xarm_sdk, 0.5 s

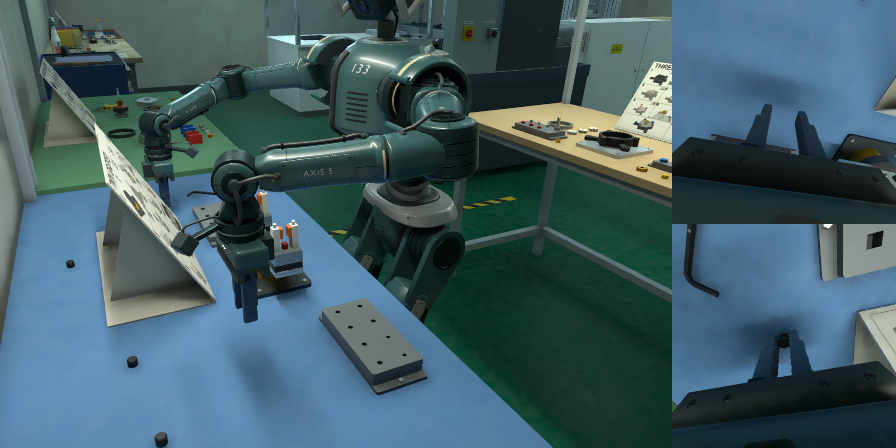R 519 -285 19, 0 0 -100, -1 100 0, 15. L 497 425 108, 0 1 -100, 2 -100 -1, 32. Base. Camera 660 1094 556, -38 -82 -42, -91 42 1
right.set_servo_cartesian([519.2, -284.9, 19.4, 179.7, 0.1, -179.5])
right.set_gripper_position(117)
left.set_servo_cartesian([497.4, 425.5, 108.5, -179.7, 0.0, 1.3])
left.set_gripper_position(249)
base.move(0.0, 0.0, 0.0)

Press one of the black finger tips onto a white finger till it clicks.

right.set_servo_cartesian([497.5, -220.6, 72.5, 179.8, 0.1, -179.5])
right.set_gripper_position(2)
left.set_servo_cartesian([497.4, 425.5, 108.5, -179.7, -0.1, 1.3])
base.move(-0.1, 0.1, 0.0)
